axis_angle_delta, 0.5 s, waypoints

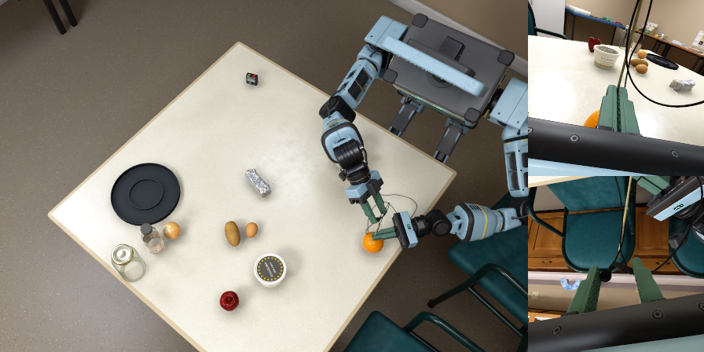R 694 64 278, 26 72 -65, -96 14 -23, 41. L 677 80 102, 71 -70 -6, -70 -71 6, 1. Base. Camera 1403 190 1680, -39 -30 -87, -57 82 -3

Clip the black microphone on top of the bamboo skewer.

right position: 0.1 0.0 -0.3; rotation: -0.32 0.92 0.23 0.1; gripper: 3.1
left position: -0.1 0.1 -1.3; rotation: 0.61 0.79 0.05 1.8; gripper: 0.0
base: 0.0 0.0 0.0
